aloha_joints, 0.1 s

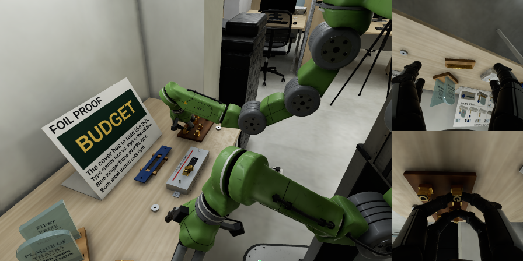R joints 13 15 27 65 99 134 124, 518 -428 868, -14 -48 -87, 96 -27 0, 10, tips 18 -13 147, 18 12 147, -18 6 146, -18 -4 146. L joints 4 -44 81 89 140 119 49, 481 227 986, 47 3 -88, -7 100 0, 126, tips 18 74 147, 18 -74 147, -18 -74 147, -18 74 147. Torso joints 713. Base. Camera 415 487 1478, 5 -82 -57, -100 -6 -1
[0.075, -0.777, 1.407, 1.547, 2.437, 2.079, 0.860, 1.00, 0.018, 0.074, 0.147, 0.018, -0.074, 0.147, -0.018, -0.074, 0.147, -0.018, 0.074, 0.147, 0.229, 0.258, 0.463, 1.141, 1.726, 2.340, 2.163, 0.08, 0.018, -0.013, 0.147, 0.018, 0.012, 0.147, -0.018, 0.006, 0.146, -0.018, -0.004, 0.146, 0.713, 0.000, 0.000, 0.000]

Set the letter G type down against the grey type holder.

[0.075, -0.777, 1.407, 1.548, 2.438, 2.079, 0.860, 1.00, 0.018, 0.074, 0.147, 0.018, -0.074, 0.147, -0.018, -0.074, 0.147, -0.018, 0.074, 0.147, 0.229, 0.257, 0.465, 1.141, 1.725, 2.342, 2.161, 0.00, 0.018, 0.015, 0.130, 0.018, -0.026, 0.120, -0.018, -0.030, 0.119, -0.018, 0.032, 0.118, 0.713, 0.000, 0.000, 0.000]
